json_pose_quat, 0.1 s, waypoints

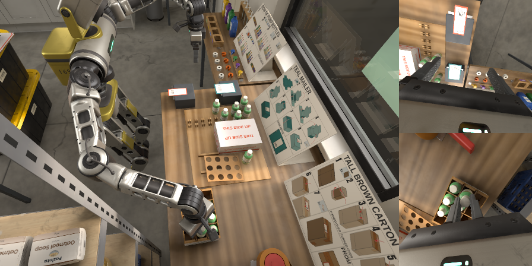R 436 -661 153, 18 -18 -97, -70 -72 0, 21. L 455 97 294, 0 0 -100, 0 100 0, 110. Base. Camera 388 -794 948, 7 54 -84, 100 -7 4
{"right": {"position": [0.436, -0.661, 0.153], "rotation": [0.048, 0.918, -0.374, 0.119], "gripper": 0.021}, "left": {"position": [0.455, 0.097, 0.294], "rotation": [0.000, -0.001, 1.000, 0.000], "gripper": 0.110}, "base": [0.000, 0.000, 0.000]}

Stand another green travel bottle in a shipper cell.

{"right": {"position": [0.436, -0.661, 0.107], "rotation": [0.052, 0.919, -0.372, 0.121], "gripper": 0.014}}
